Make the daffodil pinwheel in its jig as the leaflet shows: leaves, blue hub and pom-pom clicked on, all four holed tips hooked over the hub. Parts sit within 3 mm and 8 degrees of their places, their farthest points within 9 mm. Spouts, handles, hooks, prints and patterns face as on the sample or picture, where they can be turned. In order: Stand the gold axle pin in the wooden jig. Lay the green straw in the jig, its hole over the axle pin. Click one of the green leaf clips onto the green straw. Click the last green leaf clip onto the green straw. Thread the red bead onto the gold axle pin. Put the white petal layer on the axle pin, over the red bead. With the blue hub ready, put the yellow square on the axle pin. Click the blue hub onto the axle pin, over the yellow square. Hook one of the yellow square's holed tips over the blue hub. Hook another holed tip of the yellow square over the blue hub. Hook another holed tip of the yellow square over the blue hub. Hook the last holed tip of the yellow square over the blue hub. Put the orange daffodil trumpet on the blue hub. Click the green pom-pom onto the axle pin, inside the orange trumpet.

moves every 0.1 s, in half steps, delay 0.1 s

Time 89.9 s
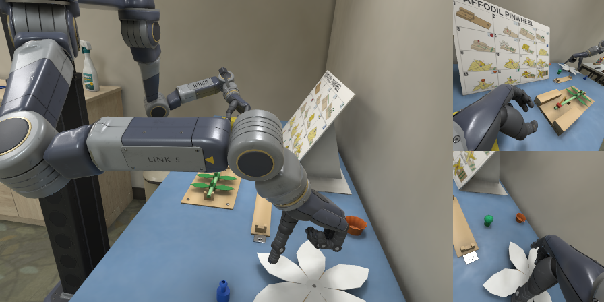C522 R534582343500600501595500531072t515488623i515605624m506544574r490540566l479539559e434538340 L509579502466562429410500543026t515474625i524432625m506433625r490459566l479461560e432572535

R512504443
R509502460500500500500
R505500481
R499500496
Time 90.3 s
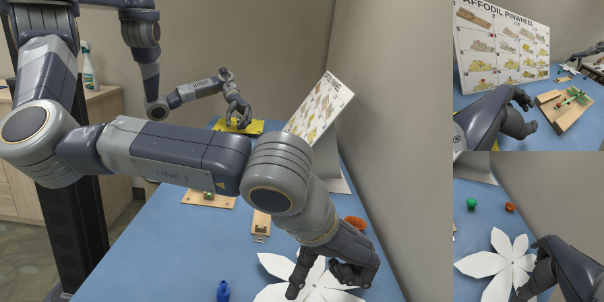C522 R538584328500600501595500532072t515488623i515605624m506544574r490540566l479539559e441534341 L509579502466562429410500543026t515474625i524432625m506433625r490459566l479461560e432572535

hold
hold
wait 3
R499498504
hold
